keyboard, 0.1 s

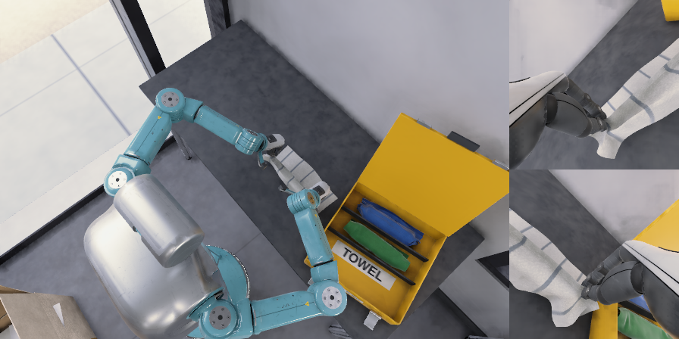R 169 1224 399, 0 100 0, 77 0 64, 0, tips 15 40 125, 22 51 126, 3 48 125. L 24 1225 584, 0 100 0, -80 0 -59, 0, tips 14 -38 125, 21 -49 125, 4 -49 125. Base. Camera 1339, -4 92 39, 100 4 0

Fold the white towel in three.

R> d1 f2 w1 L> d1 f2 w1
